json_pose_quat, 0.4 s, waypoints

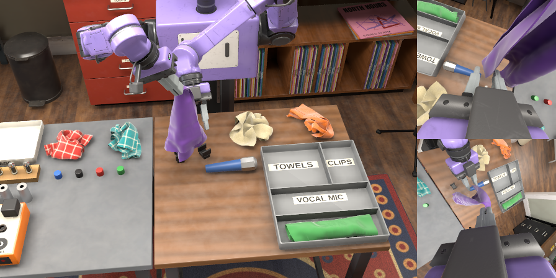R 522 -107 387, -12 48 -87, 20 87 45, 2. L 451 -54 176, 70 11 -71, 15 -99 0, 30. Base. Camera 1461 -80 1177, -69 4 -72, 8 100 -2
{"right": {"position": [0.522, -0.107, 0.387], "rotation": [0.084, -0.085, -0.963, -0.243], "gripper": 0.002}, "left": {"position": [0.451, -0.054, 0.176], "rotation": [0.030, -0.922, -0.067, -0.381], "gripper": 0.030}, "base": [0.000, 0.000, 0.000]}

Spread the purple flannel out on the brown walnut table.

{"right": {"position": [0.522, -0.106, 0.387], "rotation": [0.085, -0.084, -0.963, -0.243], "gripper": 0.003}, "left": {"position": [0.459, -0.054, 0.175], "rotation": [0.029, -0.922, -0.067, -0.381]}}
